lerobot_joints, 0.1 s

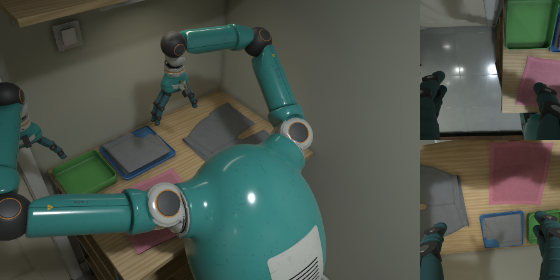R joints 147 48 -76 100 127 -97 -2, 372 2 1121, 0 0 -100, 0 100 0, 126, tips 0 -75 146, 12 74 147, -12 74 147. L joints 151 104 -104 99 -69 106 -65, 425 435 1079, 0 0 -100, 0 -100 0, 126, tips 0 75 145, 12 -74 147, -12 -74 147. Torso joints 398. Base. Camera -400 468 1820, 58 -46 -67, -59 -80 4
{"right_j1.pos": 146.6, "right_j2.pos": 47.5, "right_j3.pos": -75.8, "right_j4.pos": 99.5, "right_j5.pos": 126.6, "right_j6.pos": -97.1, "right_j7.pos": -2.3, "right_grip.pos": 100, "right_thumb_x.pos": 0.0, "right_thumb_y.pos": -74.9, "right_thumb_z.pos": 145.6, "right_index_x.pos": 11.5, "right_index_y.pos": 73.6, "right_index_z.pos": 146.7, "right_middle_x.pos": -11.5, "right_middle_y.pos": 73.6, "right_middle_z.pos": 146.7, "left_j1.pos": 150.7, "left_j2.pos": 104.4, "left_j3.pos": -103.9, "left_j4.pos": 98.7, "left_j5.pos": -69.1, "left_j6.pos": 106.5, "left_j7.pos": -65.3, "left_grip.pos": 100, "left_thumb_x.pos": 0.0, "left_thumb_y.pos": 75.1, "left_thumb_z.pos": 145.4, "left_index_x.pos": 11.5, "left_index_y.pos": -74.1, "left_index_z.pos": 146.5, "left_middle_x.pos": -11.5, "left_middle_y.pos": -74.1, "left_middle_z.pos": 146.5, "t1.pos": 398.1, "forward.pos": 0.0, "left.pos": 0.0, "turn_left.pos": 0.0}

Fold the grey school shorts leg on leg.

{"right_j1.pos": 146.0, "right_j2.pos": 48.4, "right_j3.pos": -76.2, "right_j4.pos": 100.0, "right_j5.pos": 126.1, "right_j6.pos": -96.9, "right_j7.pos": -1.9, "right_grip.pos": 94, "right_thumb_x.pos": 0.0, "right_thumb_y.pos": -65.9, "right_thumb_z.pos": 145.6, "right_index_x.pos": 11.5, "right_index_y.pos": 64.6, "right_index_z.pos": 146.8, "right_middle_x.pos": -11.5, "right_middle_y.pos": 64.6, "right_middle_z.pos": 146.8, "left_j1.pos": 150.4, "left_j2.pos": 103.7, "left_j3.pos": -103.5, "left_j4.pos": 100.0, "left_j5.pos": -68.4, "left_j6.pos": 105.8, "left_j7.pos": -64.6, "left_grip.pos": 94, "left_thumb_x.pos": 0.0, "left_thumb_y.pos": 66.1, "left_thumb_z.pos": 145.4, "left_index_x.pos": 11.5, "left_index_y.pos": -65.1, "left_index_z.pos": 146.5, "left_middle_x.pos": -11.5, "left_middle_y.pos": -65.1, "left_middle_z.pos": 146.5, "t1.pos": 398.1, "forward.pos": 0.0, "left.pos": 0.0, "turn_left.pos": 0.0}
